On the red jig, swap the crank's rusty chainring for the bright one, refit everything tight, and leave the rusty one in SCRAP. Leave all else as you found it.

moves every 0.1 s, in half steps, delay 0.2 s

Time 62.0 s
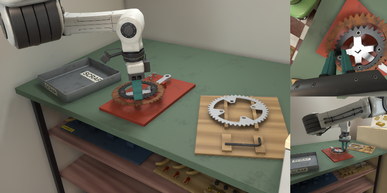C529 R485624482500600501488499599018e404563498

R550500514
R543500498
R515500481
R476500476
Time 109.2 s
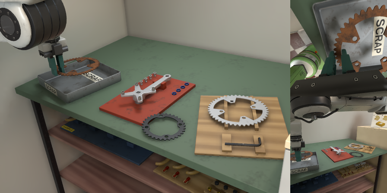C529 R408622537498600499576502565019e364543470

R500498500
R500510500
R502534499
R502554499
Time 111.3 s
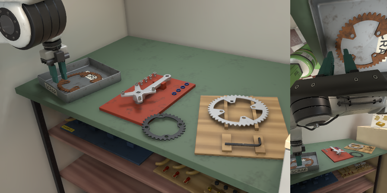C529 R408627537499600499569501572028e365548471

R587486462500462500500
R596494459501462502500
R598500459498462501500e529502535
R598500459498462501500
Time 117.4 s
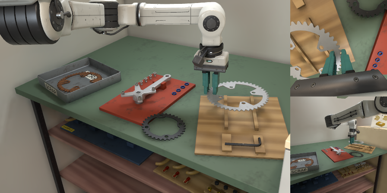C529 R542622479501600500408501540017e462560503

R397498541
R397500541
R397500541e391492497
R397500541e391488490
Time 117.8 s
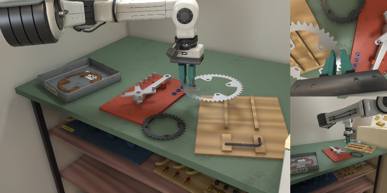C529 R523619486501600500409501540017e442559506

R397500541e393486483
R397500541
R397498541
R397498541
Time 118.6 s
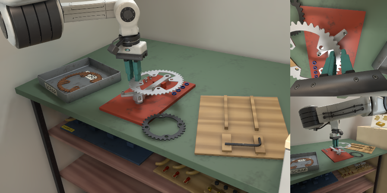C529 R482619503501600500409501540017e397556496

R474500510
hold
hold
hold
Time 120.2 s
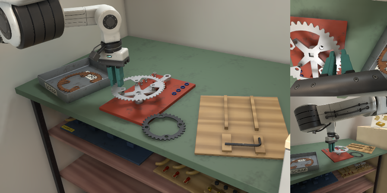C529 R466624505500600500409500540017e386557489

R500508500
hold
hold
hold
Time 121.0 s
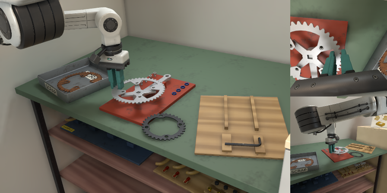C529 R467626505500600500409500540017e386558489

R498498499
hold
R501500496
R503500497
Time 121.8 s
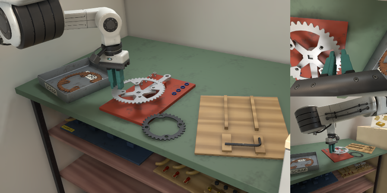C529 R467626505500600500408500540017e386558489

hold
R500500500
hold
R499502498
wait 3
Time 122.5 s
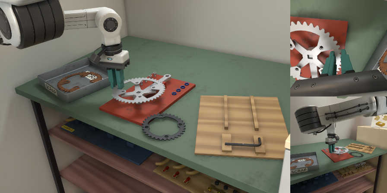C529 R467626505500600500409500540017e386558489

R500502500
R500506500
R500508500
R500506500
R500504500
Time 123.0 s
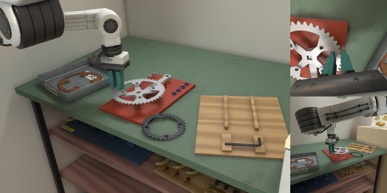C529 R467627505500600500408500540017e386559489

hold
hold
hold
R500498500500500500511
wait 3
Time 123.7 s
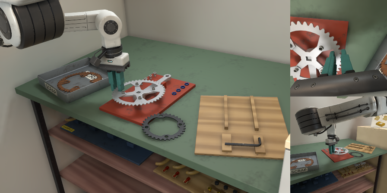C529 R467628505500600500408500540017e386559489

hold
hold
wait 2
R500476500500502500496
R504456499500504500500e501470510
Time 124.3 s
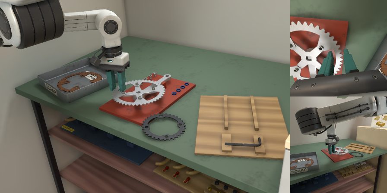C529 R467628505500600500408500540028e386559489

R533454499500508500500e527470528
R566468499500510500500
R594484500500512500500
R608494499502512499500
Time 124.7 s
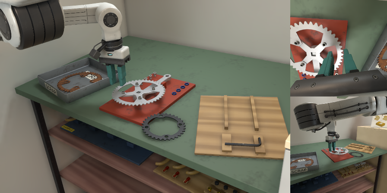C529 R469621505500600500410500543028e388555491

R615500500500512500500
R615500500500512500500e614500540
R613500500500512500500e612496532
R609504501502514499500e607498523
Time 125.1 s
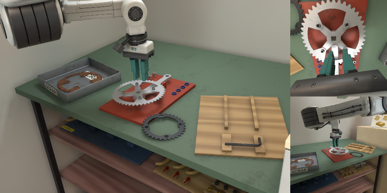C529 R488619505500600500413500550024e408556501

R584526500502514499500
R554548499502512499500
R525558499499508498500
R508552500499506498500
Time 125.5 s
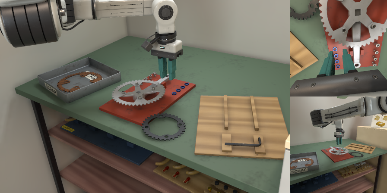C529 R511620505500600500419500558024e430556506

R498530501
hold
hold
hold
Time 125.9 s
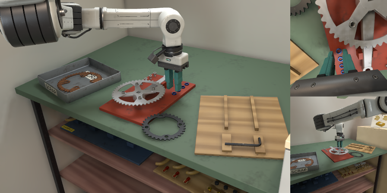C529 R516631505500600500422500563024e434562505

hold
hold
R498498501
hold
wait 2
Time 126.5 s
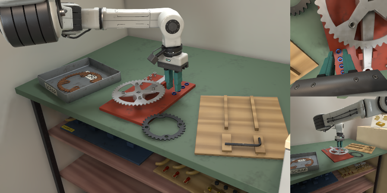C529 R516632505500600500422500563024e434562505

R500512500
R500522500
R499526498e501508498
R499520498
hold
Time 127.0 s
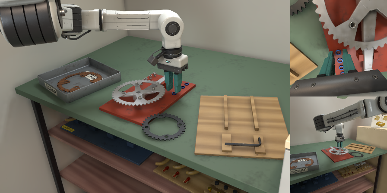C529 R516634505500600500422500562024e434564505

R502504499
R500500500
R500500500500500500476
hold
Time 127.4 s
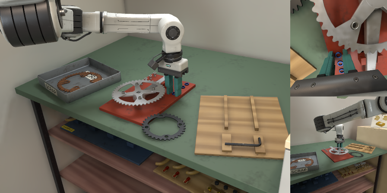C529 R516637505500600500422500563024e434564504

hold
hold
hold
hold
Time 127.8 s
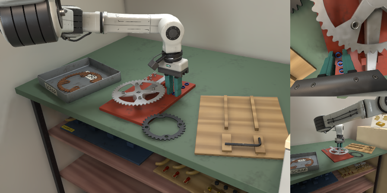C529 R516637505500600500422500563018e434564504

hold
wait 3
R499482498
R499462498
R500438500
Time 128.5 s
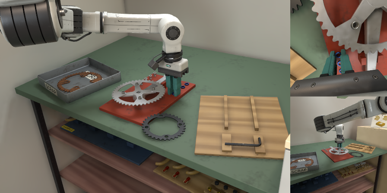C529 R516636505500600500422500563016e434564504

R496428499
R479432492e478458509
R459448483
R438470474
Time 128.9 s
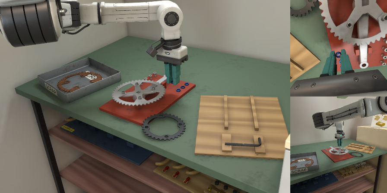C529 R515625505500600500422500562016e433559506

R428488469
R438500472
R455500480
R476500490
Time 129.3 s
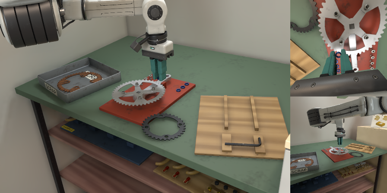C529 R502618499501600500422500563016e421555505

hold
hold
hold
hold
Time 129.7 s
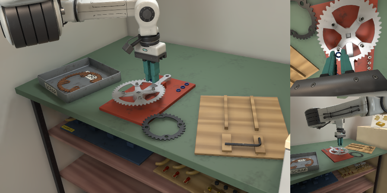C529 R498618497500600500422500562016e415556504

R500516500
R500532500
R500532500e501510498
R500520500
R500512500
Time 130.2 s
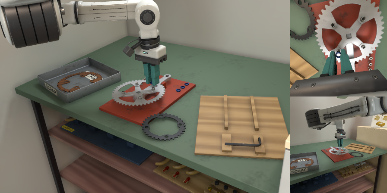C529 R498621497500600500422500563016e415558503

R499510498
hold
R500504500
hold
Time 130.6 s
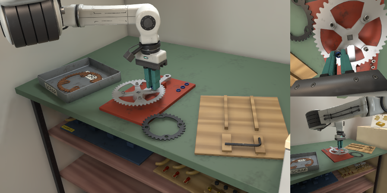C529 R498625497500600500422500563016e415558503

hold
R500502500
R501500502
R499500502
R498500501
R498500499
hold
R499500496
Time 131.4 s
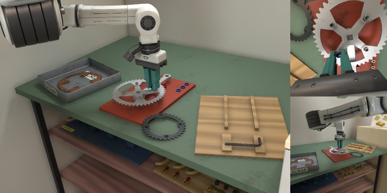C529 R498625497500600500422500563016e415558503

R501500498
hold
R502502501
hold
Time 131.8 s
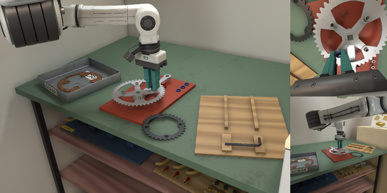C529 R498625497500600500422500563016e415558503

R501498502
R498498501
hold
R499502498
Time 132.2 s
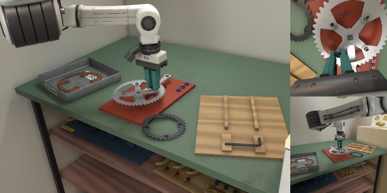C529 R498625497500600500422500563016e416559503

hold
hold
hold
R500504500
R500506500500500500510
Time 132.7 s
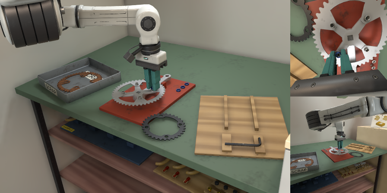C529 R498625497500600500422500563016e415559503

R500506500500500500508
hold
hold
hold
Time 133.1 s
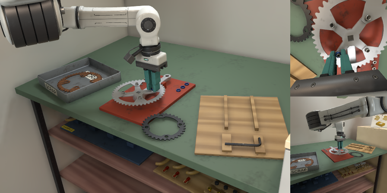C529 R498627497500600500422500563016e416559503

hold
hold
hold
R500476500
R505456503
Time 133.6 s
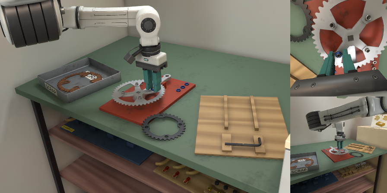C529 R498627497500600500422500563024e416559503

R533460520
R565480537e564484519
R586492550e585488519
R588502551e591496513
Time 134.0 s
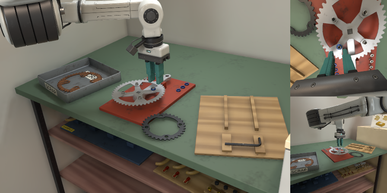C529 R502620500500600500422500563024e418557504

R570526540e572510504
R545552524
R520560513
R506552505
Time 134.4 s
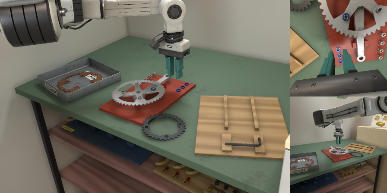C529 R517621509500600500422500563024e435556507

R500528500
R498510499
hold
hold
